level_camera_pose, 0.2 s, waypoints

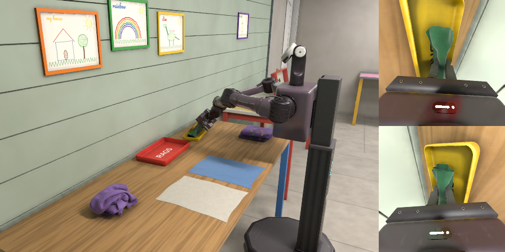R 83 671 2099, -68 73 6, 71 67 -23, 15. L 47 672 1988, -59 73 35, -70 -67 23, 16. Base. Camera 1486, 0 31 95, 100 0 0
R521668775432573506571567477015 L512668747441573535430433523016 B500500500

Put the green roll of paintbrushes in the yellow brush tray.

R521668775433574506571567477032 L512668747442574535429434523032
